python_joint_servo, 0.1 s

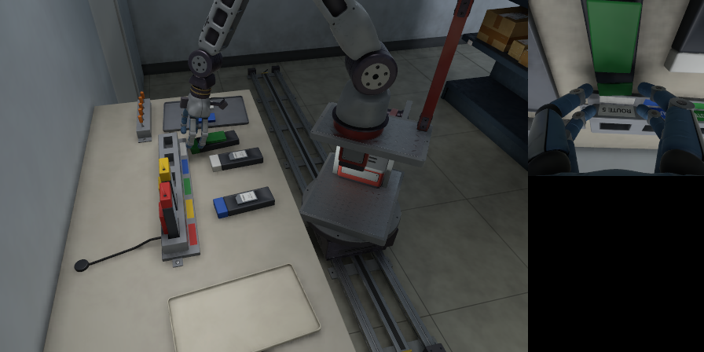R joints 64 32 121 23 13 -131, 546 -467 49, 20 -19 -96, 71 71 0, 63, tips 19 -40 147, 18 39 147, -18 39 147, -18 -39 147. Torso joints 389. Base. Camera 1335 142 744, -68 -31 -66, -42 91 0
arm.servo_j([1.112, 0.561, 2.107, 0.407, 0.229, -2.285])
arm.gripper.move(0.063)
arm.move_thumb(0.019, -0.040, 0.147)
arm.move_index(0.018, 0.039, 0.147)
arm.move_middle(-0.018, 0.039, 0.147)
arm.move_ring(-0.018, -0.039, 0.147)
torso.move(0.389)
base.move(0.000, 0.000, 0.000)

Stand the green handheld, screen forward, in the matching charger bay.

arm.servo_j([1.111, 0.599, 2.103, 0.592, 0.175, -2.465])
arm.gripper.move(0.065)
arm.move_thumb(0.019, -0.041, 0.147)
arm.move_middle(-0.018, 0.040, 0.147)
arm.move_ring(-0.018, -0.040, 0.147)
